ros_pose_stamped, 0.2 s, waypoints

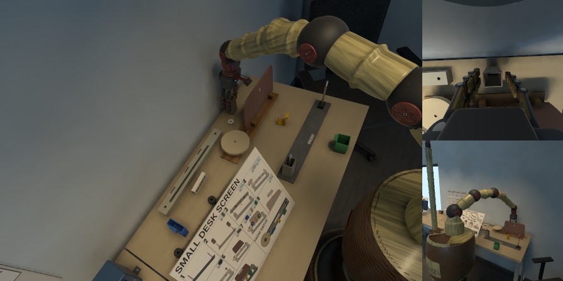R 803 -275 75, 13 0 -99, 1 -100 1, 64. Base. Camera 306 396 929, 43 -42 -80, -83 -53 -18
pose: {position: {x: 0.8030, y: -0.2752, z: 0.0746}, orientation: {x: 0.998, y: 0.003, z: 0.067, w: 0.002}}
gripper: {position: 0.0645}
base: {forward: 0.0000, left: 0.0000, turn_left: 0.000}

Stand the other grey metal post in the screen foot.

pose: {position: {x: 0.8034, y: -0.2760, z: 0.0684}, orientation: {x: 0.998, y: 0.003, z: 0.068, w: 0.003}}
gripper: {position: 0.0583}
base: {forward: 0.0001, left: -0.0002, turn_left: 0.000}
